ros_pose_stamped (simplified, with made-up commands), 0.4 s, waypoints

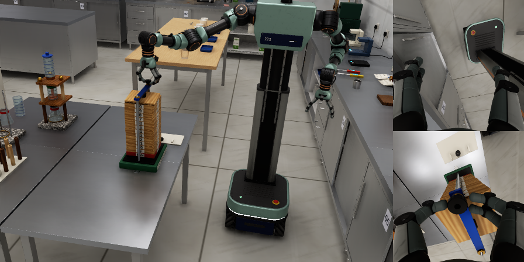R 483 -656 402, 0 0 -100, 27 96 0, 35, tips 0 -27 129, 12 26 130, -12 25 130. L 124 280 207, 0 0 -100, -27 -96 0, 126, tips 0 75 145, 12 -74 147, -12 -74 147. Base. Camera 2270 -64 1085, -88 -16 -45, -20 98 4
right_pose: {position: {x: 0.4829, y: -0.6563, z: 0.4018}, orientation: {x: -0.137, y: -0.991, z: -0.001, w: 0.002}}
right_gripper: {position: 0.0354}
right_thumb: {thumb_x: 0.0000, thumb_y: -0.0270, thumb_z: 0.1289}
right_index: {index_x: 0.0115, index_y: 0.0257, index_z: 0.1304}
right_middle: {middle_x: -0.0115, middle_y: 0.0253, middle_z: 0.1302}
left_pose: {position: {x: 0.1243, y: 0.2804, z: 0.2074}, orientation: {x: -0.991, y: 0.137, z: 0.001, w: 0.001}}
left_gripper: {position: 0.1261}
left_thumb: {thumb_x: 0.0000, thumb_y: 0.0751, thumb_z: 0.1454}
left_index: {index_x: 0.0115, index_y: -0.0741, index_z: 0.1465}
left_middle: {middle_x: -0.0115, middle_y: -0.0741, middle_z: 0.1465}
base: {forward: 0.0000, left: 0.0000, turn_left: 0.000}

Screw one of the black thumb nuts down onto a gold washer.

right_pose: {position: {x: 0.4824, y: -0.6560, z: 0.4026}, orientation: {x: 0.324, y: -0.946, z: -0.001, w: 0.002}}
right_gripper: {position: 0.0350}
right_thumb: {thumb_x: 0.0000, thumb_y: -0.0274, thumb_z: 0.1288}
right_index: {index_x: 0.0115, index_y: 0.0261, index_z: 0.1302}
right_middle: {middle_x: -0.0115, middle_y: 0.0256, middle_z: 0.1301}
left_pose: {position: {x: 0.1242, y: 0.2803, z: 0.2074}, orientation: {x: -0.991, y: 0.134, z: 0.002, w: 0.001}}
base: {forward: 0.0003, left: 0.0000, turn_left: 0.000}
